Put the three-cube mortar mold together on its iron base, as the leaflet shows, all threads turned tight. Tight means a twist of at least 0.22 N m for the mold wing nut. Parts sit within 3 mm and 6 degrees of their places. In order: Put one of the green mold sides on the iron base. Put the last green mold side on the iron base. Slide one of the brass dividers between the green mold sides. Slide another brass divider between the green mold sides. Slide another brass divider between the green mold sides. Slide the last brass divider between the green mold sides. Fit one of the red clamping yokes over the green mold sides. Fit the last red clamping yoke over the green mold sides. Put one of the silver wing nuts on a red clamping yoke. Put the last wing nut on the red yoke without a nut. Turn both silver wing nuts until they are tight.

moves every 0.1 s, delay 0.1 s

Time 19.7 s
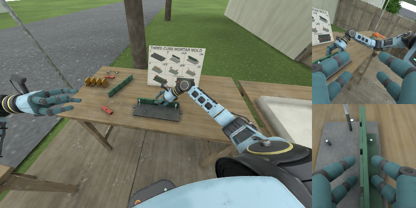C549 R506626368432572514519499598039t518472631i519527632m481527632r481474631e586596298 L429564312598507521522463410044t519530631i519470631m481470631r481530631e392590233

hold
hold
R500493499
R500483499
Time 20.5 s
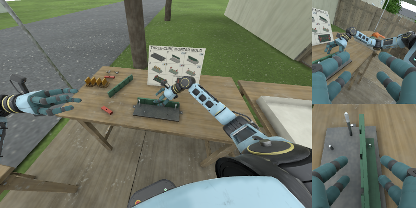C549 R505618369433572518525499597050t518467631i519533631m481533631r481467631e587594299 L429564312598507521522463410044t519530631i519470631m481470631r481530631e392590233

R478487513501539502500
R476494514501542502500
R475497515502544503500
R475498515502545502500
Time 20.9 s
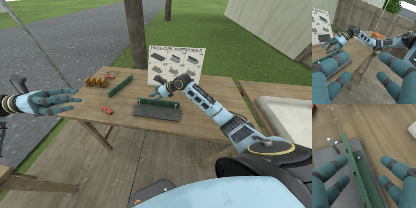C549 R499614374445572542560499580050t518467631i519534631m481533631r481467631e581597300 L429564312598507521522463410044t519530631i519470631m481470631r481530631e392590233

R475498515503546502500
R475498516503546502500
R474498516503546502500
R474498516503545501500
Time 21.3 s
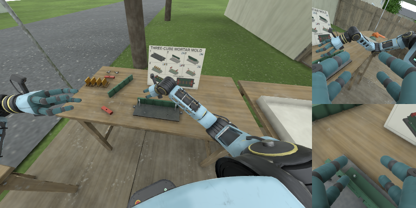C549 R492614380469570565590500543050t518467631i519534631m481533631r481467631e564602301 L429564312598507521522463410044t519530631i519470631m481470631r481530631e392590233

R474499515502544500500
R475499514502543500500e427481509
R478499512502537500500
R482498509503530499500
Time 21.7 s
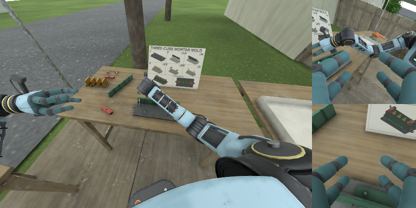C549 R485614385501569573600500498050t518467631i519534631m481533631r481467631e542598304 L429564312598507521522463410044t519530631i519470631m481470631r481530631e392590233

R488499505502520499500
hold
R498500500
hold
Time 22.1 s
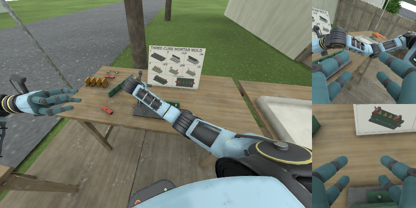C549 R482613387517567572597500477050t518467631i519534631m481533631r481467631e533593304 L429564312598507521522463410044t519530631i519470631m481470631r481530631e392590233

hold
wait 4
R501501500
hold
hold
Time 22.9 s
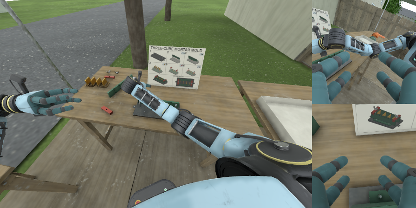C549 R481614387518567572597500476050t518467631i519534631m481533631r481467631e532593304 L429564312598507521522463410044t519530631i519470631m481470631r481530631e392590233

hold
hold
B501502499
B505508496
B511517493
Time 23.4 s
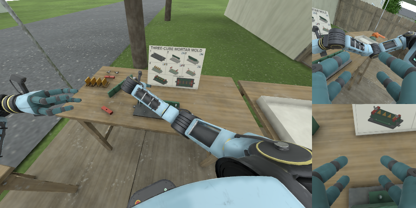C549 R481614388518567572597500476050t518467631i519534631m481533631r481467631e532593305 L429564312598507521522463410044t519530631i519470631m481470631r481530631e391590233

B517526489
B522534485
R499500499 B526541481
B530547479
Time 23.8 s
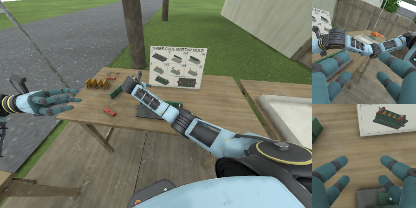C549 R481614388518567572597500476050t518467631i519534631m481533631r481467631e530593305 L428564313598507521522463410044t519530631i519470631m481470631r481530631e389590234

B534552477
B537556475
B539559473
B540560472
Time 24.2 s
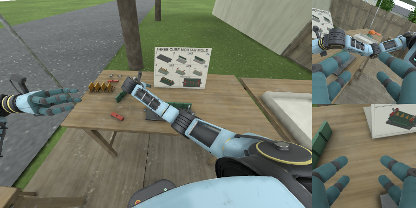C549 R481614388518567572597500476050t518467631i519534631m481533631r481467631e529593305 L429564313598507521522463410044t519530631i519470631m481470631r481530631e389590235

B540560472
B539559473
B538558474
B536554476
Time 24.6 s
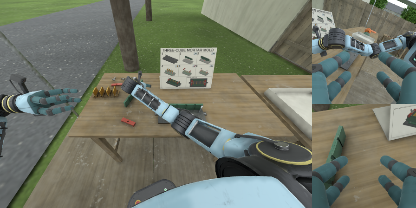C549 R482614387518567572597500476050t518467631i519534631m481533631r481467631e530593305 L429564312598507521522463410044t519530631i519470631m481470631r481530631e389590235

B532550478
B528544480
B524537483
B520529487
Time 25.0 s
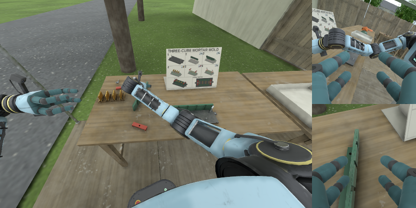C549 R482614387518567572597500476050t518467631i519534631m481533631r481467631e532593305 L429564312598507521522463410044t519530631i519470631m481470631r481530631e391590234

B514522491
B508513494
hold
hold
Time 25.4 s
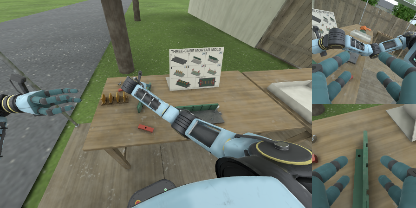C549 R482614387518567572597500476050t518467631i519534631m481533631r481467631e534593304 L429564312598507521522463410044t519530631i519470631m481470631r481530631e393590233

hold
hold
hold
hold
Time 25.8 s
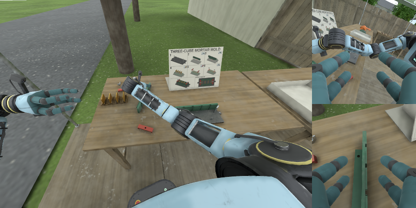C549 R482614388518567572597500476050t518467631i519534631m481533631r481467631e533593304 L429564312598507521522463410044t519530631i519470631m481470631r481530631e392590233

hold
hold
hold
R501503499t500502500i500497500m500498500r500502500
R501507499t500505500i500495500m500495500r500505500
